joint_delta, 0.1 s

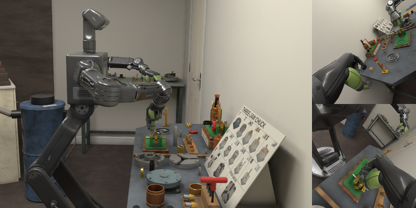R joints 74 69 -81 117 115 -68 -64, 339 -208 110, 0 0 -100, -26 97 0, 6, tips 15 37 124, 24 57 126, 7 57 126, -10 43 58, -22 41 53. L joints 96 106 -98 121 133 -42 -55, 365 333 206, 27 -31 -91, -61 68 -41, 35, tips 15 -13 125, 15 -81 126, 6 -43 74, -10 -40 66, -21 -39 60. Torso joints 449. Base. Camera 305 -1729 546, 3 98 -21, 100 -3 3

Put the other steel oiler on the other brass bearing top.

R494499498499495505497494t500509497i499496499m500495498r500499500l501500501 L500500500500500500500499t500500500i500500500m500500500r500500500l500500500 B500500500
